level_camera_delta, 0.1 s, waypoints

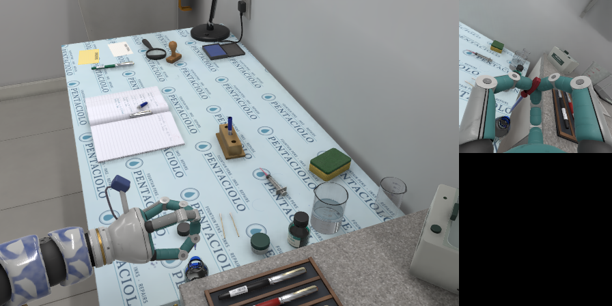R -49 530 498, 91 5 42, 42 -1 -91, 6, tips 0 -14 131, 9 5 131, -7 4 131. Camera 723, 0 62 79, 100 0 0

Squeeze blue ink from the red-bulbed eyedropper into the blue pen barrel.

R500555500500499500494t500506497i499496498m501494498
